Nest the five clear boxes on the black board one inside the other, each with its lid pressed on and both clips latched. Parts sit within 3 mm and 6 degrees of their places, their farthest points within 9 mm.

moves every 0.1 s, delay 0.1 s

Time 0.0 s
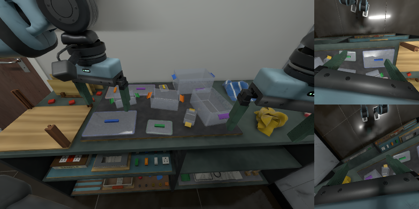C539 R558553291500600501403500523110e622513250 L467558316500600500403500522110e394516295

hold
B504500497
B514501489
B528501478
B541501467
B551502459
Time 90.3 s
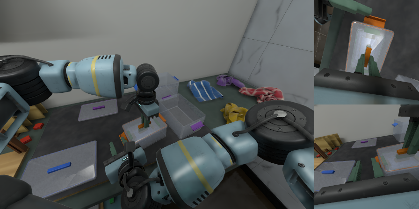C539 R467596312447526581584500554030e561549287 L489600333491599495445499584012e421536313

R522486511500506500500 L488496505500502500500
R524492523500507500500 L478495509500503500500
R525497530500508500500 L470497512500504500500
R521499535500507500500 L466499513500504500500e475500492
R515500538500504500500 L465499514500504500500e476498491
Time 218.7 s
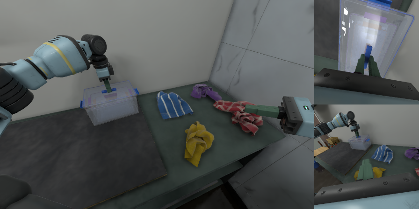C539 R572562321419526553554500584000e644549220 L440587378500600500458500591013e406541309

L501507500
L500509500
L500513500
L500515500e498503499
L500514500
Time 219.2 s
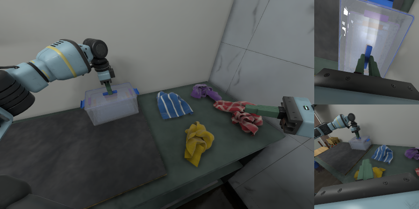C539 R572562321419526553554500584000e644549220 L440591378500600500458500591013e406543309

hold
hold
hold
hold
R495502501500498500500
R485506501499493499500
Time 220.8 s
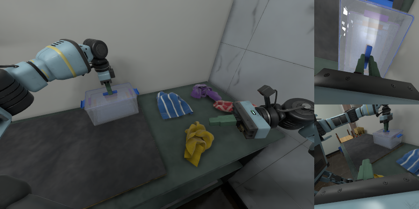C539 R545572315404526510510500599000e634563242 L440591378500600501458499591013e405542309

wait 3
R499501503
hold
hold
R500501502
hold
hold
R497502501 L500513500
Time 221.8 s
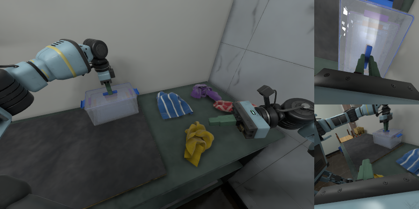C539 R545573316404526510510500599000e634563243 L440591378500600501458499591013e405542309

R493503499499501498500 L500512499
R487505496499502496500 L501509498499499500500
R480507493499502495500 L502506495500498500500
R473510490499503493500 L504504489500496500500
R466512487498504491500 L506502483500493500500
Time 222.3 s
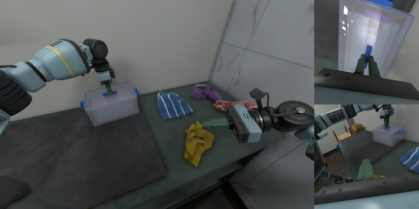C539 R538575312406533512513500599000e634562243 L440590376500600501456499590013e404542308

R462514484498504490500 L508501478500491500500
R460515483498505489500 L509501475500490500500
R461514484498505490500e488467524 L510501473500489500500
R464513486499504492500e482464527 L510501472500488500500
R469513487499504494500 L510501472500488500500
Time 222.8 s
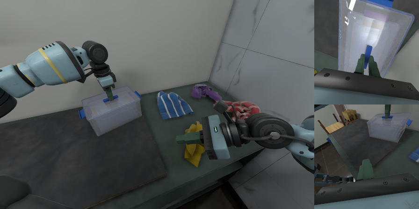C539 R517583304415550518521500598000e630550252 L445590363500600501440499580013e397543304

R472512488499504495500 L510501473500489500500
R473512488498503496500e478485522 L511501473500489500500e491497494
R473513488498503497500e482510520 L510501472500489500500
R471515488499504497500e480528521 L511501472500489500500
R468515488500504498500e477536521 L510501473500489500500
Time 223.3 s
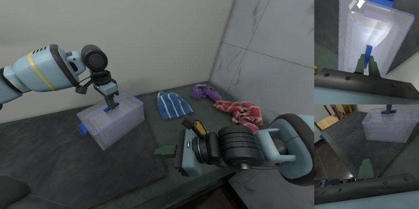C539 R501590296421557522527501596000e618540265 L451590348500600501424499565013e391542301

R464516487500505499500e472539521 L510501473500488500500
R461518485500505498500 L510501473500488500500
R461517484500505498500 L510501474500489500500
R463517485499505499500 L509502475500490500500
R468515487499504499500e463526512 L507502480500492500500
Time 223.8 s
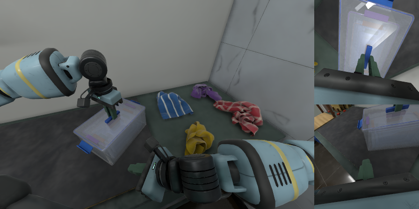C539 R480599288425560528535500594000e601561276 L457590333499600501411499546013e389543299

R474512489500503499500 L505503485500494500500
R482508493500502499500 L503504492
R488506495 L502504496500499500500
R494503498500501500500 L501505499
hold
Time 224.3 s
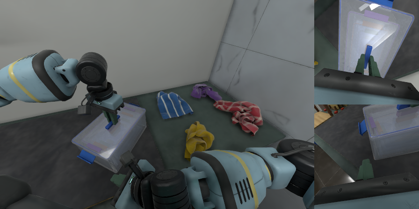C539 R469604283427561531539500592000e585571280 L459590327499600501408499539013e388542299

hold
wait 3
R500501500
R500501499
hold
R500500500
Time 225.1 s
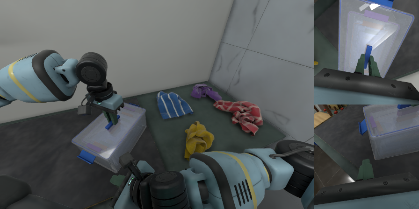C539 R469605283427561531539500592000e585572280 L459590328499600501408499539013e388543299

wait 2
R493499504500500501500
R482497509501500502500
R473496512502500504500e478502505
R468496514502500505500
R469496514502500505500
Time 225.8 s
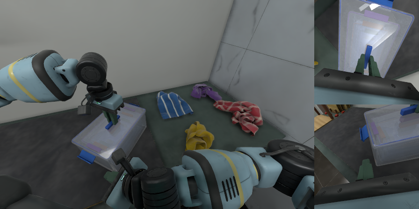C539 R462603286425558532539500592000e579573281 L459590327499600501408499539013e388543299

R473496512502500504500
R480492508
R486487503500500501500e487491504
R490484499e490489504
R493482498e492490504
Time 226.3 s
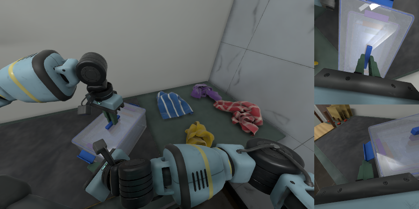C539 R449600291422553533539500592000e568574283 L459590328499600501408499539013e388543299

R497484501e496489504
R501485506e502488503
R505487513e507487503
R508491518e510488502
R509493520e510489502
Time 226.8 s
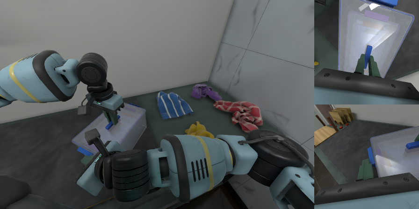C539 R448591293422553533539500592000e567567285 L459590328499600501408499539013e388543299

R509491523e510490501
R508492522e508492501 L499505495499500500500
Re506495500 L498506493
hold
hold
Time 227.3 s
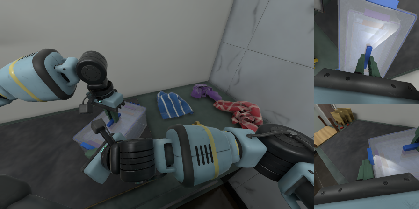C539 R449589296421553530536502593000e570564285 L460589330501600504408499538013e388542299

R504498512
R503500509
R500502503
R499504497
R499504489e497509499
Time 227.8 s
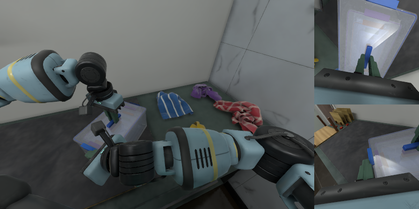C539 R449590295421553531538501593000e569566285 L460590329501600505408499538013e388543298

R503504482e500509498
R517506476e513511496
R531506475e527510493
R538507477e535509491
R539506484e537505490
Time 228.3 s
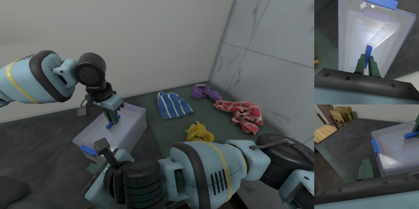C539 R456593285422553533539500592000e574571283 L460590328501600504408500538013e387543298

R533507505499500499500e535496491
R526507526499500498500e531485494
R522506540499500497500
R521507546498499496500
R520506548498499496500e515472499
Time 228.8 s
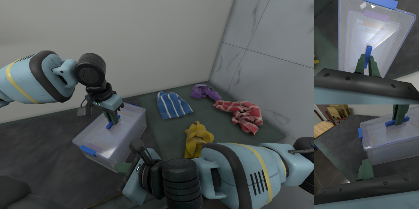C539 R473596292423555533540500592000e592567279 L460590328501600504408500538013e387543298

R520506547499500497500e510471500
R520507546499500497500e506471501
R520507547499500497500e501472502
R521506548e499475502
R521506548e497486502
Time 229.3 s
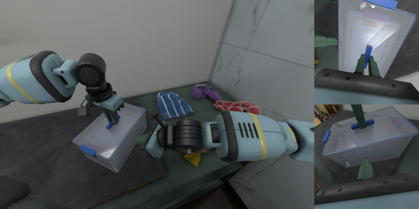C539 R484600318427560531539500592000e597551279 L460590328501600504408500538013e387543298

R521506547e496504502
R520506547
R520507546
R517507545
R504504537
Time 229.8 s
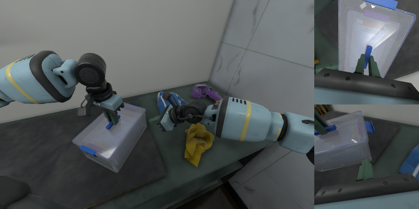C539 R496603344427561531539500592000e595555280 L460590328501600504408500538013e387543298

R489501528
R472498519
R462496512
R464495507
R473495505
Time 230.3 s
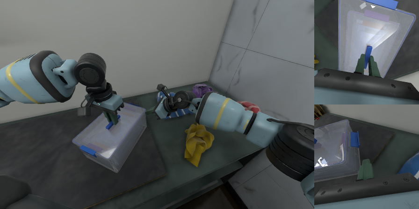C539 R487603358427561531539500592000e579561284 L460590328501600504408499538013e387543298

R483492507
R490488508
R495485508
R497482505
R497483500
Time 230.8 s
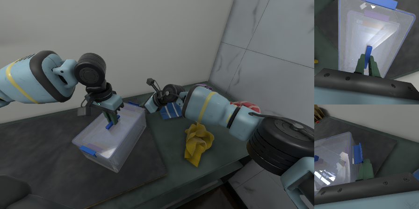C539 R479597362427561531539500592000e569558286 L459590328501600503407499537013e387543298

R495485493
R493489486
R492491482
R490491481
R488489480
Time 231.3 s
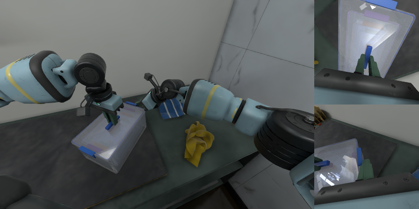C539 R477591358428561533541499591000e571552286 L459590327500600502408499539013e387543298

R487491482
hold
hold
hold
R489495490 L502504508
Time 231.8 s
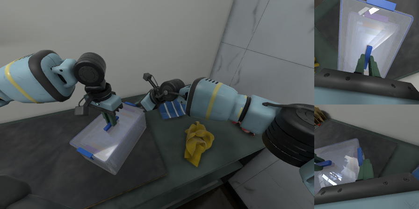C539 R477590356429562534542498591000e573550286 L459589325499600500408500540013e387542298

R490496492 L502502508
R492498496
R495501499
R498503503
R502504506
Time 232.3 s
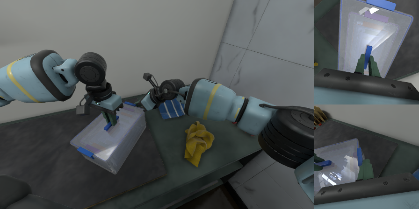C539 R477590357428561532540499591000e572551286 L459590326499600499408499539013e388542298

R510504508
R519505506
R529504499
R537502491 L501500502502500499519
R542500487e543495489
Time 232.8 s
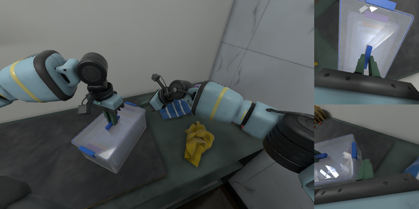C539 R486592359427561532539500592000e577555285 L459590327499600499408500538013e388543299

R540496485500500500540 L500499501502500499540
R533484486499500500540 L500493500501500500540
R525472489499500500540 L500486498501500500540
R517462493500499500540 L501475494500500500540
R511460495500499500540 L502466488500500500536
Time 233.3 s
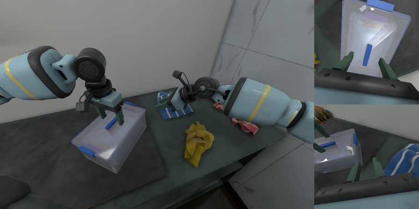C539 R505584352427561532540500592042e597550279 L459586327500600501408499538082e388542299

R507468497500500500540e505489498 L504462481e502481499
R505480498500500500540e503489498 L504464478e502480497
R503491499500500500532 L504472482
L502481488
L501492494
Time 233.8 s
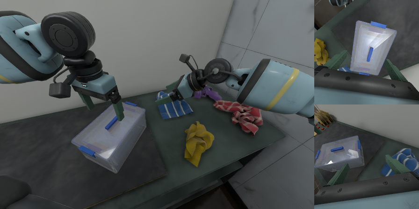C539 R508571350427561531539500592110e601542277 L462567318500600501408499538110e389533298

hold
hold
L500500500
hold
hold
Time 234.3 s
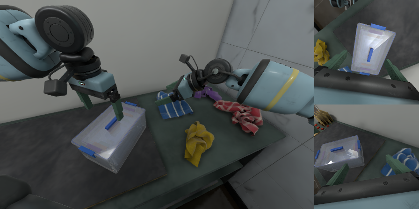C539 R508571350427561531539500592110e601542277 L462566317500600501408500538110e390532298

hold
hold
hold
hold
hold
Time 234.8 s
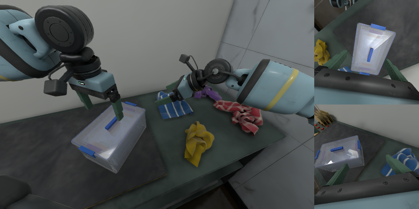C539 R508571350427561531539500592110e601542277 L462566317500600501408500538110e390532298

done
